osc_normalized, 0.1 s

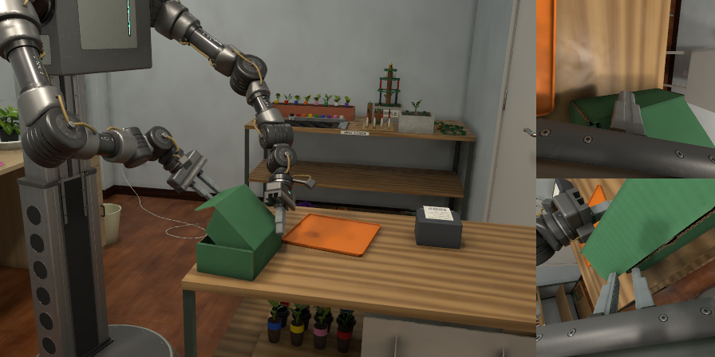R 433 37 914, 57 44 -69, -12 -79 -60, 20. L 624 70 831, 28 -58 -77, -4 -80 59, 0. Base. Camera 1174 -1114 1350, -43 86 -28, 89 45 2

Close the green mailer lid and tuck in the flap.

[0.040, 0.000, -0.042, 0.000, 0.000, 0.000, 0.63, 0.000, 0.000, 0.000, 0.000, 0.000, 0.000, 1.00, 0.000, 0.000, 0.000]
